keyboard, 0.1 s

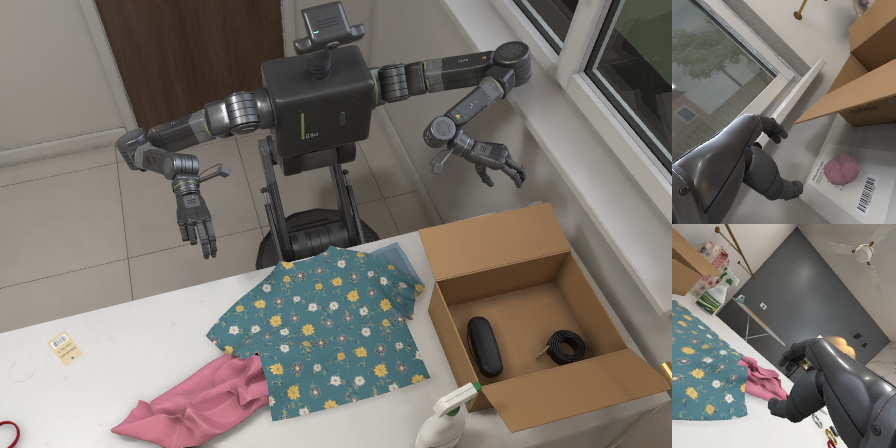R -305 1210 843, 14 77 -62, 33 -63 -70, 50, tips 15 14 124, 24 79 125, 6 79 125, -10 40 66, -22 40 59. L 449 1217 1067, 56 82 -10, -72 55 42, 68, tips 15 -5 124, 24 -88 125, 6 -88 125, -10 -40 66, -21 -39 60. Camera 1401, 0 80 61, 100 0 0

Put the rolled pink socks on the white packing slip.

L> a3 r11 s3 k1 x1
